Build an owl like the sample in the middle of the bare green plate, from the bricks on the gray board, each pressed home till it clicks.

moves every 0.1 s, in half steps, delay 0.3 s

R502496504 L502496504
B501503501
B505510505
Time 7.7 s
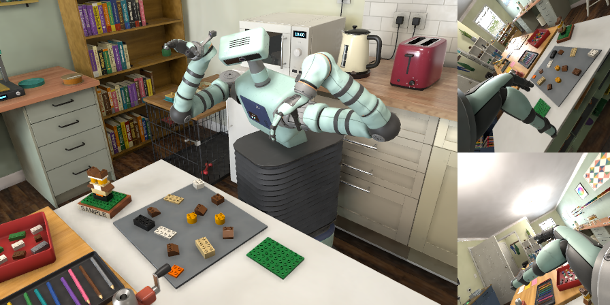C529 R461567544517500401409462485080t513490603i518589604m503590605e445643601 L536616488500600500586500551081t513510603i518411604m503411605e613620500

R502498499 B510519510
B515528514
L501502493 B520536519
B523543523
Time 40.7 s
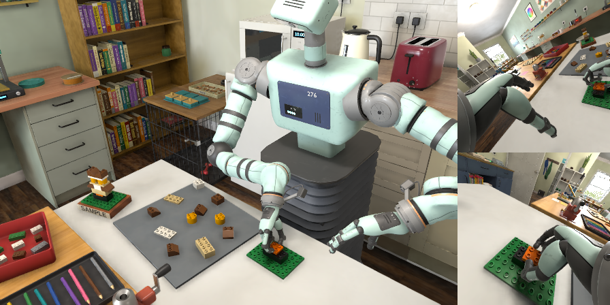C529 R524678435526590465433491426016t513519591i514558592m505538554e486654528 L558637393465591520592530526081t513510603i518411604m503410605e653617430

R499498502499504497500
R501500503500508496500
R501502503500506496500
R502504501
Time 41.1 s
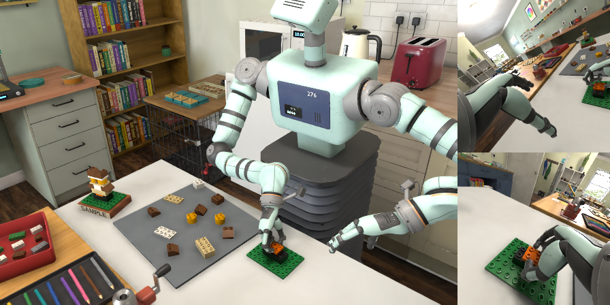C529 R525678435528589464433491426016t513519591i514558592m505538554e485654529 L558637393465591520592530526081t513510603i518411604m503410605e653617430

hold
R499500502
hold
hold
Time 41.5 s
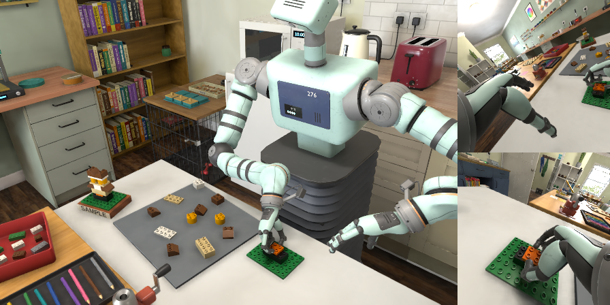C529 R525679435529588463430493429016t513519591i514558592m505538554e487655529 L558637393465591520592530526081t513510603i518411604m503410605e653617430

hold
R497498501500502500500
Rt501502499
R499500502
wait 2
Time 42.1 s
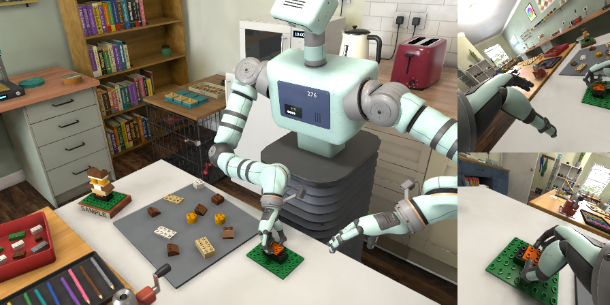C529 R525679435529588463430493429016t513519591i514558592m505538554e487655529 L558637393465591520592530526081t513510603i518411604m503410605e653617430

R501496503
R501492503
R499494502e494494494
hold
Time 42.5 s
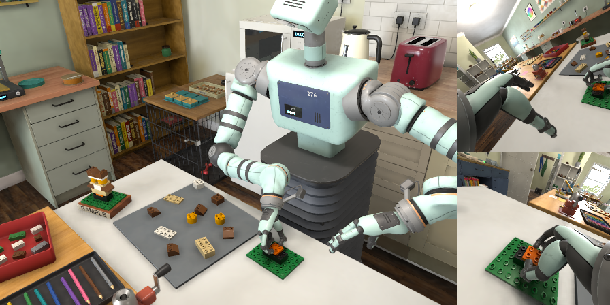C529 R524679435529588463430493429016t514519591i514558592m505538554e487655529 L558637393465591520592530526081t513510603i518411604m503410605e653617430

R499500502
R499502502
R499502502
hold
